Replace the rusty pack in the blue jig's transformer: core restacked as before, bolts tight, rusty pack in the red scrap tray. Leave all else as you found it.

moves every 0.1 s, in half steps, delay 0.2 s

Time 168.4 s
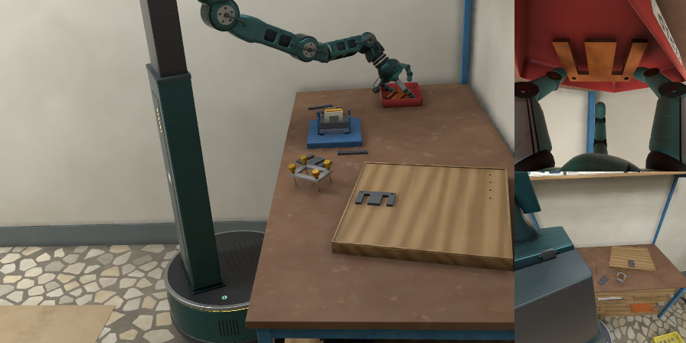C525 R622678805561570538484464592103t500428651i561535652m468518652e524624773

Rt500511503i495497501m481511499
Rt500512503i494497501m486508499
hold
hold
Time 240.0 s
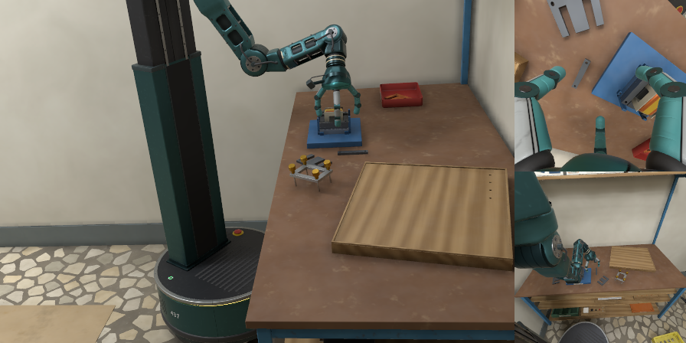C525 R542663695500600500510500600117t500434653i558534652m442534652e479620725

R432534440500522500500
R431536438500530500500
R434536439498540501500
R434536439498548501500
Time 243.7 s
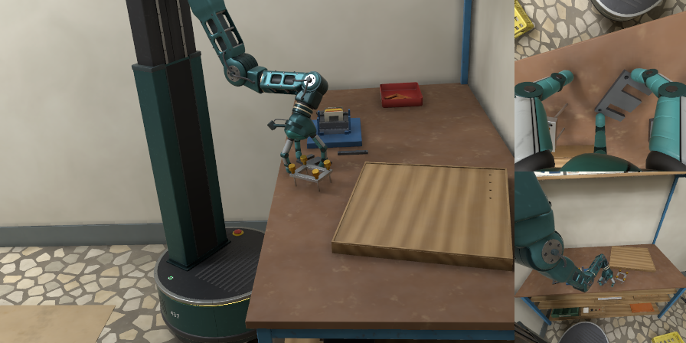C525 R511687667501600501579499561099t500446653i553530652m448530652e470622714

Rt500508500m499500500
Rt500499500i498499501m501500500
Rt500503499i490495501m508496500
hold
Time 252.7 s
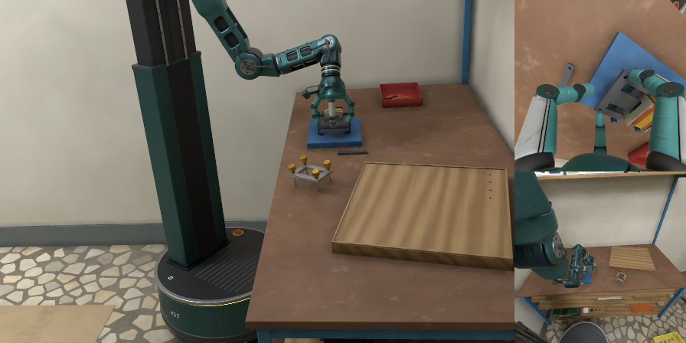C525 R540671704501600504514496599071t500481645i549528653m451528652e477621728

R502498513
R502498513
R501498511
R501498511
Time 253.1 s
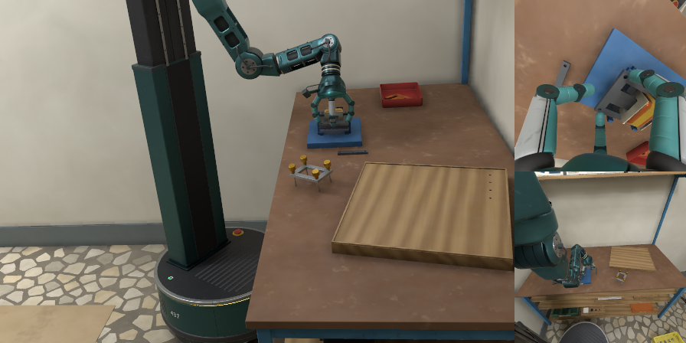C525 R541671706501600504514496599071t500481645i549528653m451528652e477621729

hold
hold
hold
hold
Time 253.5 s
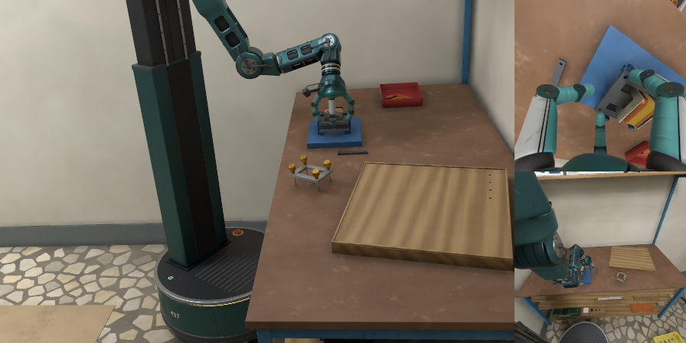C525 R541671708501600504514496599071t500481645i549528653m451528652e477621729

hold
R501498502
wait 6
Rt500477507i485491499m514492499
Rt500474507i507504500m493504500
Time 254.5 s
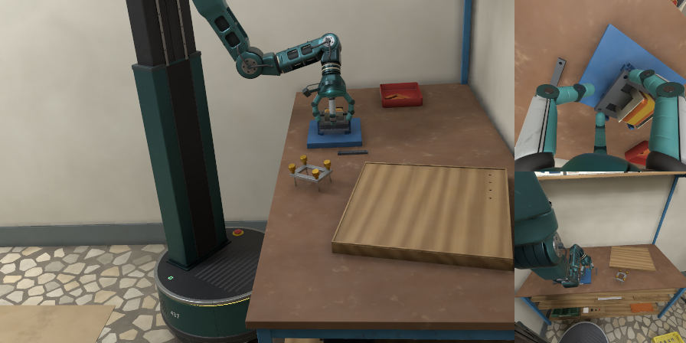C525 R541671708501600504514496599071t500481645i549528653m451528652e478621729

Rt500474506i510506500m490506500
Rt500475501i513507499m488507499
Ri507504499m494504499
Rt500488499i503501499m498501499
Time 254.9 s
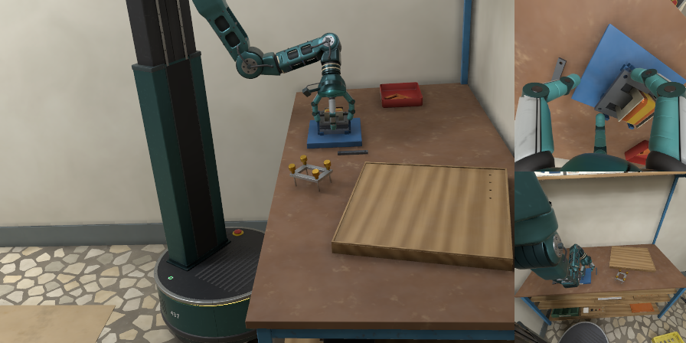C525 R541670708501600504514496599101t500450653i555532653m445532653e478621729

Ri499499499m505497500
Ri495497499m510494500
Ri493496499m513493500
Ri492495499m510494500
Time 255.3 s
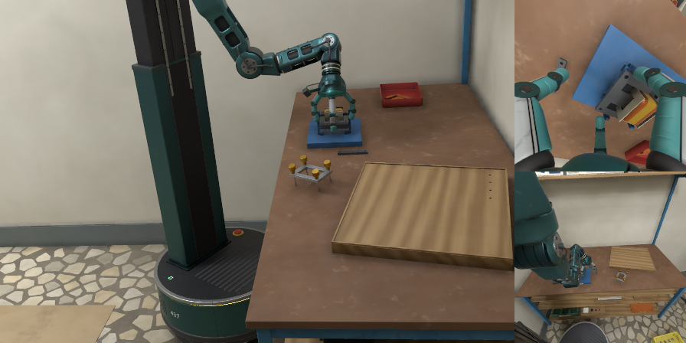C525 R541670708501600504514496599107t500439652i554531652m446531652e478621729

Ri497498500m500500501
Ri502501501m493504501
R499498498t500501500i505503501m493504500
R499480498t500495500i509505501m488507499
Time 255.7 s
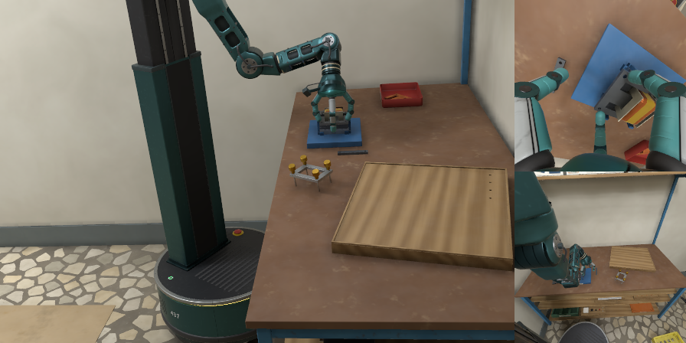C525 R541670708501600504514496599099t500438652i549528652m452528653e478621729

R502466490m492504499
R513484460498500501500m495503500
R524516428496500502500
R531536411
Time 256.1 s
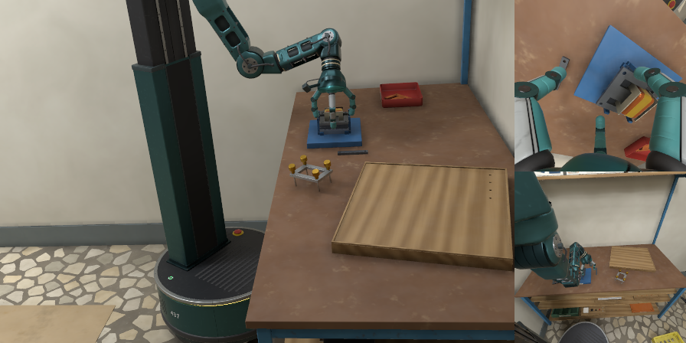C525 R542666705501600504514496599116t500434652i557533653m442534652e479620728

R530544409497500499500
R528542412495500498500
R524538423
R520528441
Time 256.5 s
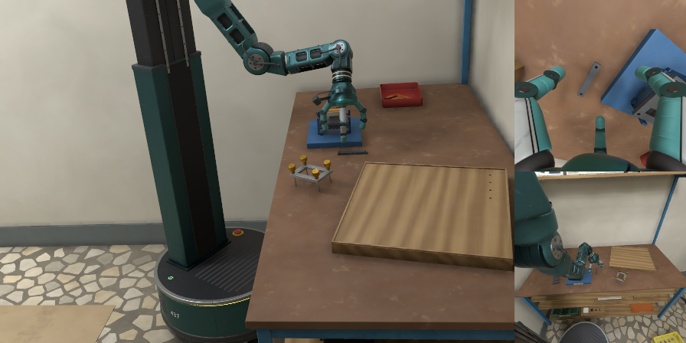C525 R548675686500600502514498599117t500434652i557533653m442534652e487615720

R512518462497500499500
R506508481
hold
R500500500
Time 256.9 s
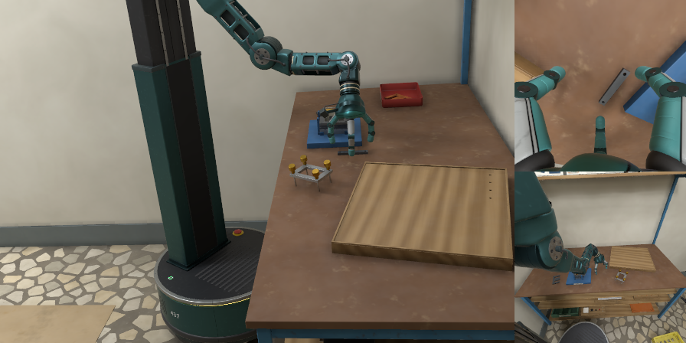C525 R551679676500600501514500599117t500434652i557533653m442534652e492611715

hold
hold
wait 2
R501502502
hold
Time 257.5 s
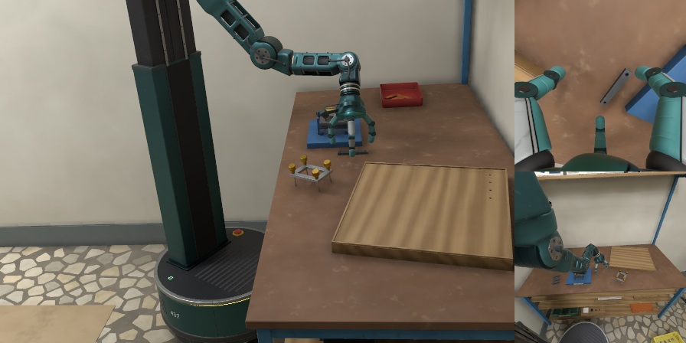C525 R551679676500600500514500599117t500434652i557533653m442534652e491611715

hold
hold
R503516501
R504534504
R504538504
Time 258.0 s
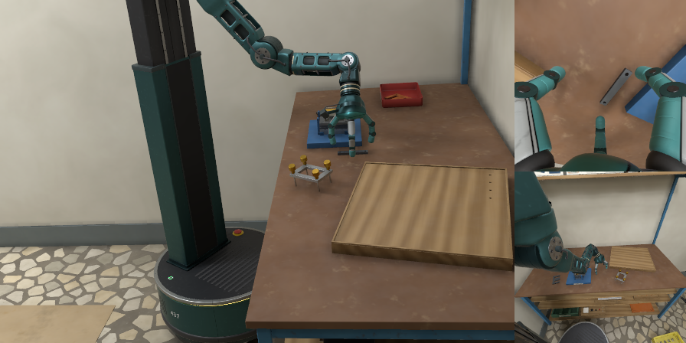C525 R551680677500600500514500599117t500434652i557533653m442534652e492610715

R503528501
R500516500
hold
hold
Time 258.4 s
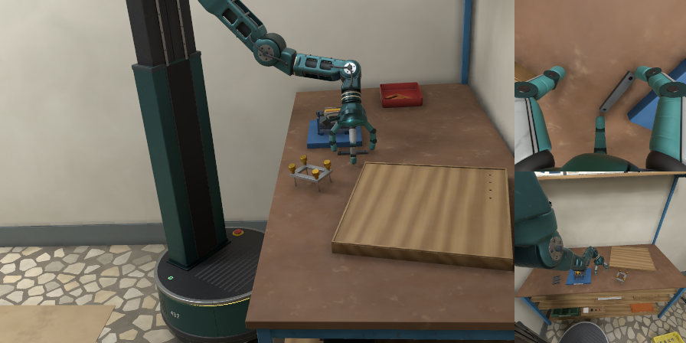C525 R552687677500600500514500599117t500434652i557533653m442534652e495608714

hold
R500502500t500507500i498499500m502499500
Rt500513500i493496500m507496500
Rt500514500i490494500m510494500
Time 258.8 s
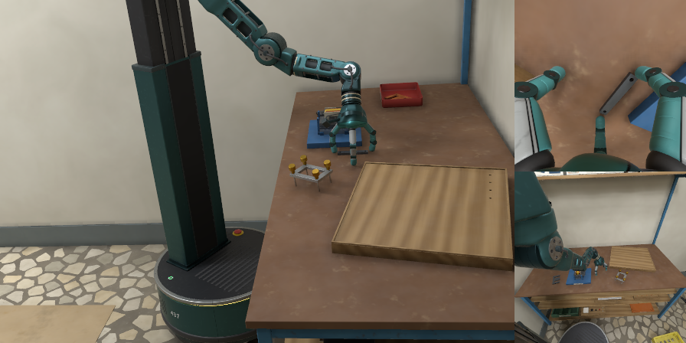C525 R552687677500600500514500599117t500434652i557533653m442534652e495608714

R500500500t500508500i496498500m511494500
Ri502501500m499500500
Rt500501500i503502500
Rt500503500
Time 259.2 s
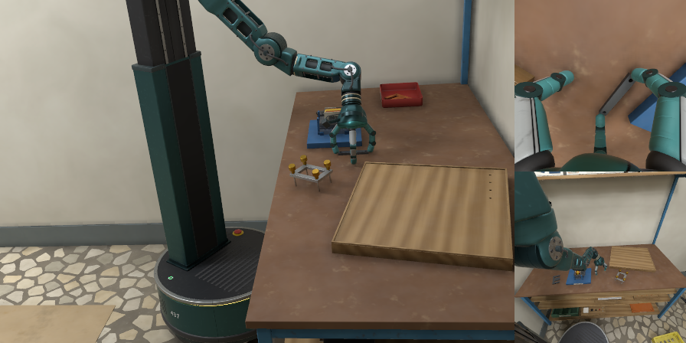C525 R552687677500600500514500599098t500448652i553530652m449530652e495608714

Rt500505500
Rt500510500
Rt500501500i496498500m504498500
Rt500502499i491495500m509495500
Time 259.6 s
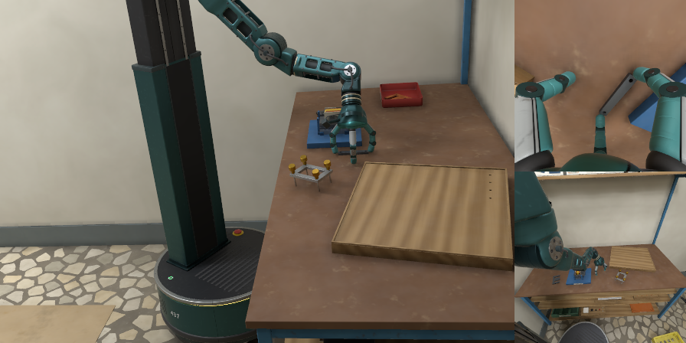C525 R552687677500600500514500599100t500451652i555532652m446531652e495608714

hold
Rt500504499i491495500m510494500
Rt500505500i491495500m510494500
Rt500506500i490494500m510494500
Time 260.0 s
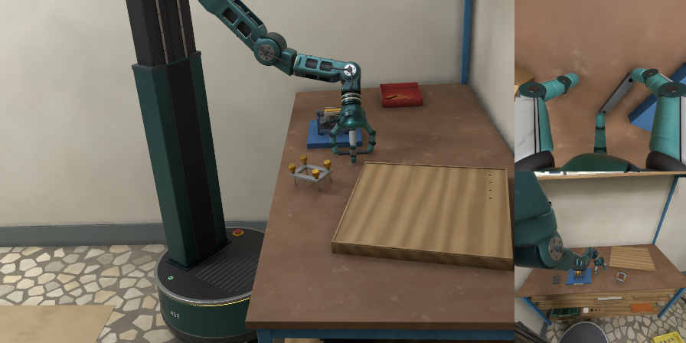C525 R552687677500600500514500599092t500455651i551530652m450529652e495608714

Rt500505500i489494500m511494500
Rt500504500i488493500m512493500
Rt500504499i486492499m513492499
Rt500504499i485491499m515492499
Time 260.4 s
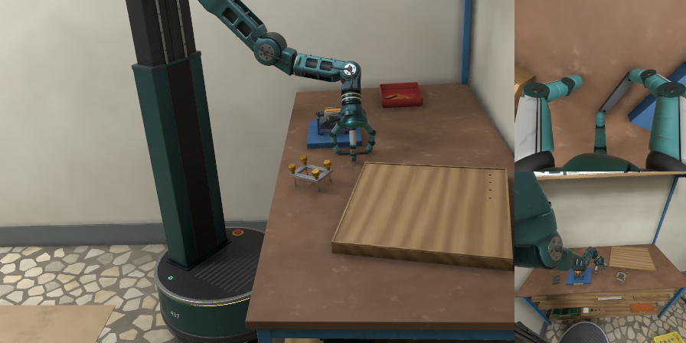C525 R552687677500600500514500599085t500461651i550529652m452528652e495608714

Ri484491499m516491499
Rt500503499i483490498m517490498
Rt500503499i481489498m518489498
R497500499t500503499m519489497
R497494499m519489498
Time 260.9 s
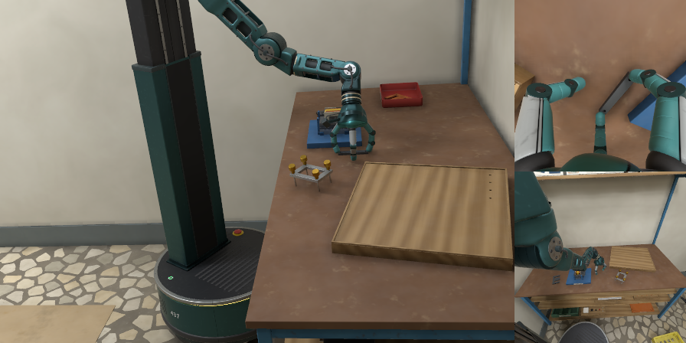C525 R552687677500600500514499599081t500466650i550529652m452528652e495608714

R499486498t500501500
R502476499
R500474500
R498476501
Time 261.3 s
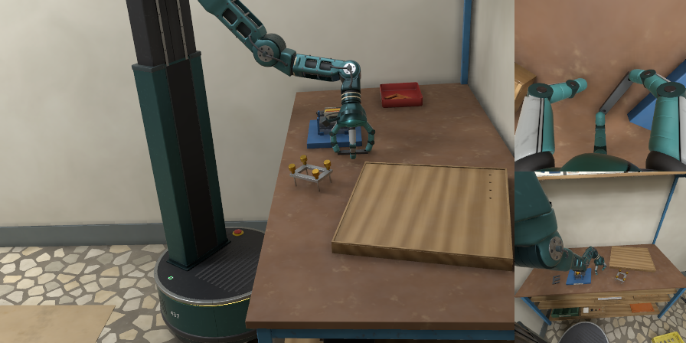C525 R552685677500600500514500599079t500469650i550529652m452528653e493609715

R498486501
hold
hold
hold
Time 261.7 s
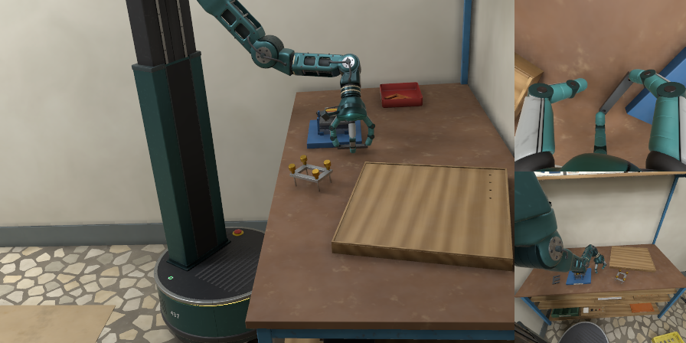C525 R551681677500600500514500599079t500469650i550529652m452528653e492610715

hold
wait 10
R494488514
R488474530
R480460550500498500500
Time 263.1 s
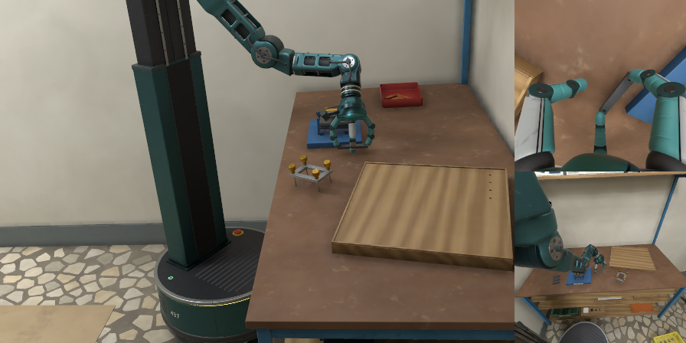C525 R551680678500600500514500599079t500469650i550529652m452528653e492611716

R476450564
R472446570500498500500
R471446572
R471454572501498502500
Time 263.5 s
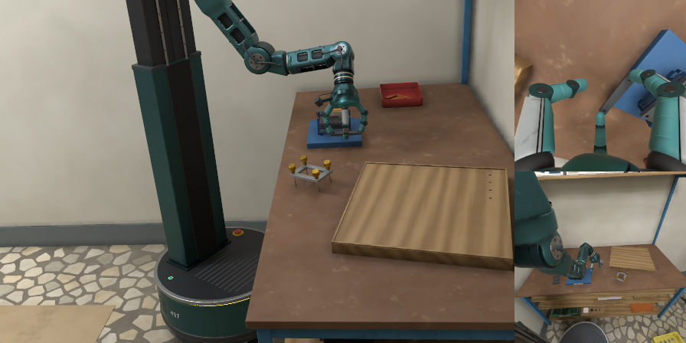C525 R547670691501600499513500599079t500469650i550529652m452528653e484617723

R472466570
R479490551
R488510530
R496520513
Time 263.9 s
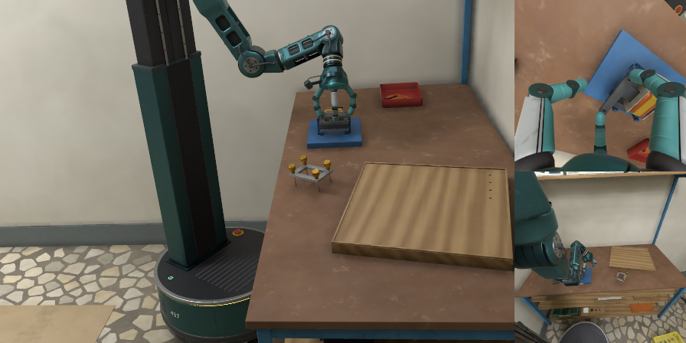C525 R541663705501600499512501599079t500469650i550529652m452528653e479621729

R498522505
R500516504
R502506508
R503500510
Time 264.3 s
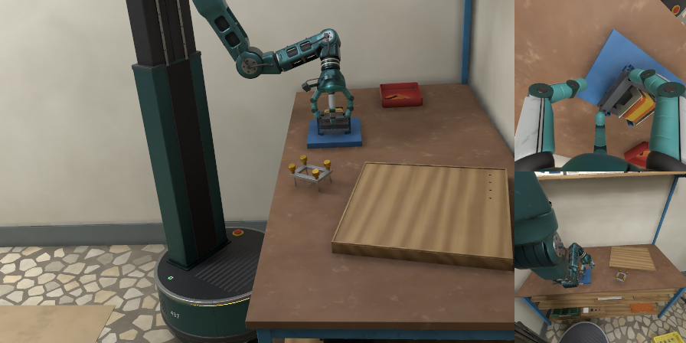C525 R540667707500600500512500599079t500469650i550529652m452528653e477621730

R502500508
R500500504500498500500
R501500502
R504500500i481489498
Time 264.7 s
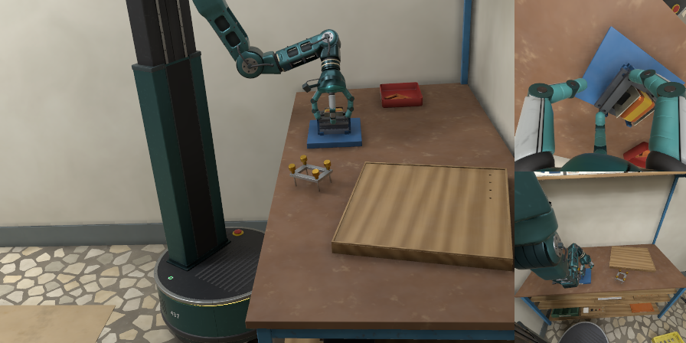C525 R541668708500600500511500599079t500469650i549529652m452528653e478621730

R506500499
R504500500
hold
R501498502500504500500
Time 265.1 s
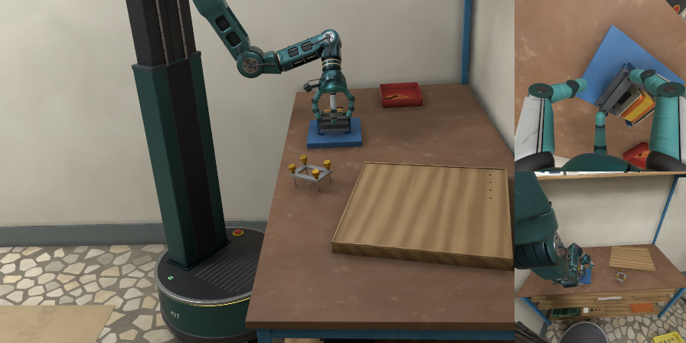C525 R542668708500600500511500599079t500469650i550529652m452528653e478621730

R499500503500508500500m519489497
R499500503
R498500501
hold
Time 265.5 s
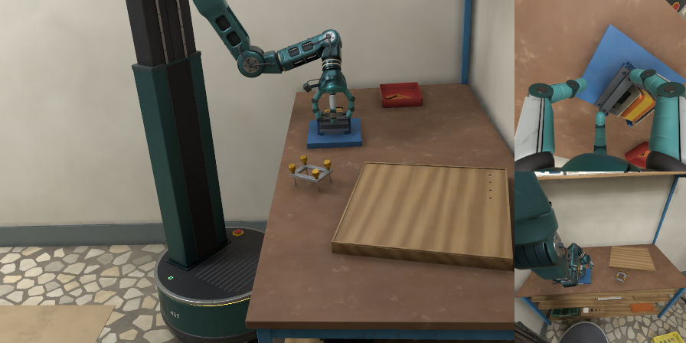C525 R541668709500600500514500599079t500469650i550529652m452527653e479620730

R497500499
hold
hold
hold
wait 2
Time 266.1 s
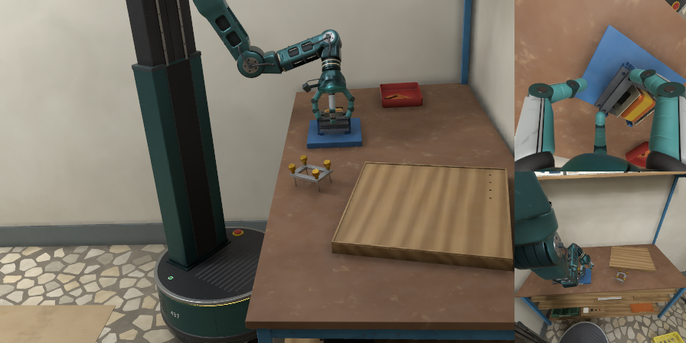C525 R541668709500600500514500599079t500469650i550529652m452528653e478621730

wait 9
Rt500499500
R500498500t500493502i486492499m513492499
Rt500480503i496497500m503498500
Rt500473503i502501500m496503500
Rt500478501i503502500m494503500
Ri504502500m494504500
Rm497502500
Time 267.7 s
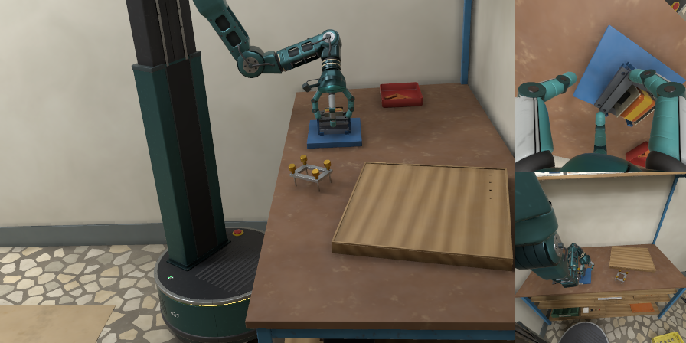C525 R541668709500600500514500599099t500443653i551529653m450529653e478621730

hold
R499498498502500499500t500505500i497499500m502499500
R497490495510500497500t500511500i492496500m506496500
R496486488519500497500t500513500i490494500m509495500
R496494479528500497500t500508500i490494500m509495500
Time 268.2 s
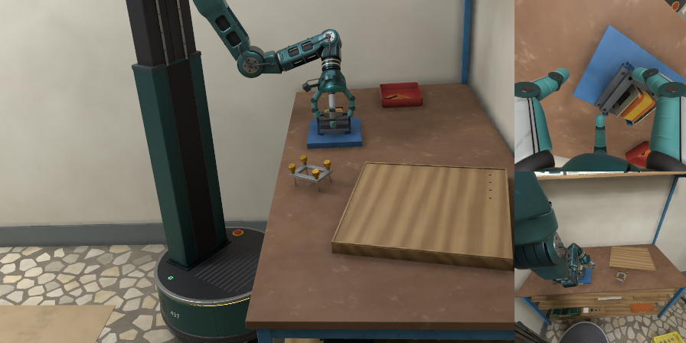C525 R541667709500600501514499599103t500442653i552530652m447530653e478621729

R498506474534500496500i490494500m510494500
R498514474536500495500t500505500i490494500m510494500
R497514477533500495500t500511500i490494500m510494500
R497516481527500495500t500512500i490494500m511494500
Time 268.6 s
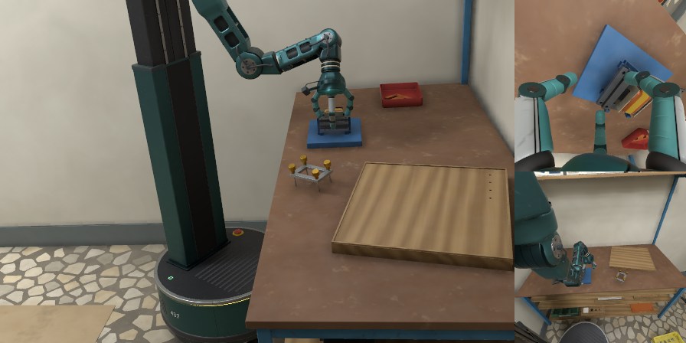C525 R540667705503597522514478596078t500452653i540523653m458524653e478620723

R498518487519500497500t500512500i491495500m511494500
R499520494510500497500t500506500i495497500m505497500
R499520498504500498500t500505500i496498500m504497500
R499520503t500504499i495497499m506497498
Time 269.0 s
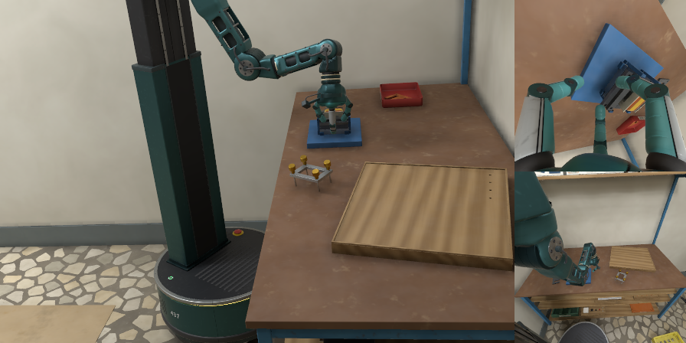C525 R540670702505592539513460591051t500466653i529517653m471517653e478620718

R501516506t500502500i499499500m502499500
R501510511500500500500
R502506513
R502504513
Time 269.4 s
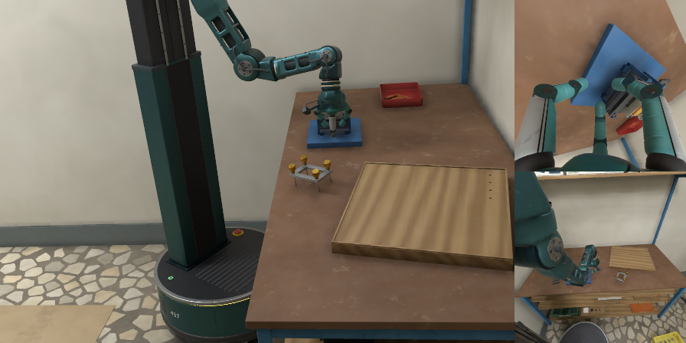C525 R540674703506591540513459591042t500470652i525515652m475515652e477620719

R501502515
R503500519
R503498523
R503500523
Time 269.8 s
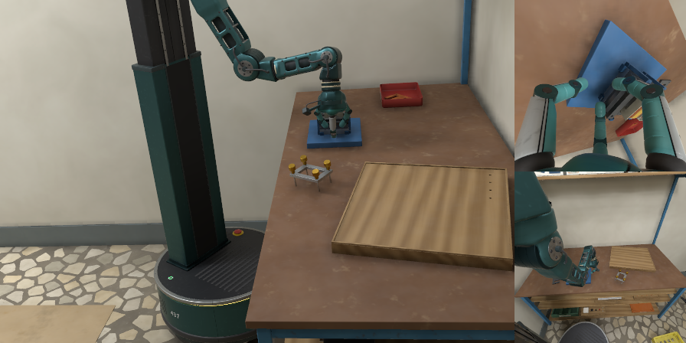C525 R540675706506591540513459591044t500469653i526515652m474515653e477620720

R503500523
R503500519m500500499
R502500513
R501500506
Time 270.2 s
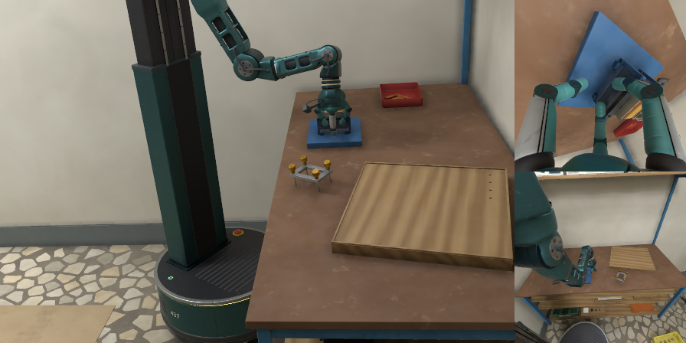C525 R541675710506591540513459591044t500469653i526515652m474515653e477621722

hold
Rm499501500
Rm499501501
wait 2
R501500502
Rm498501501
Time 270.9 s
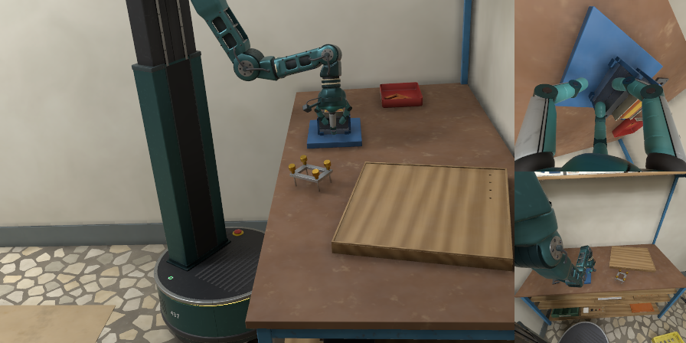C525 R541675711506591540513459590043t500469653i526515652m474515652e477621722

Ri501501501
hold
Ri501501500
Rm498501500
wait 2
R498486492492500502500t500495500i507504500m493504500
R497468481483500502500t500489500i513507500m487508500
R496446479479500502500t500485500i514508500m485508500
R498432487479502502500t500483500i514508500m486508500
R506428499487504500500t500483500i514508500m486508500
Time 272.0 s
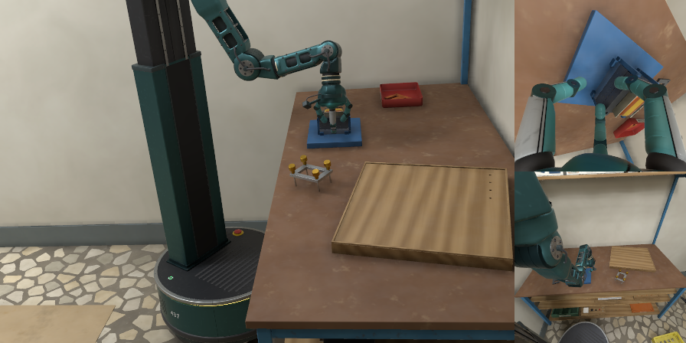C525 R541670709505594533513467593061t500462653i534520652m466520653e477621723

R519436511497508495500t500482500i515509500m486508500
R544464534508520485500t500484500i514508500m487508500
R567492554514532475500
R577504564517540471500
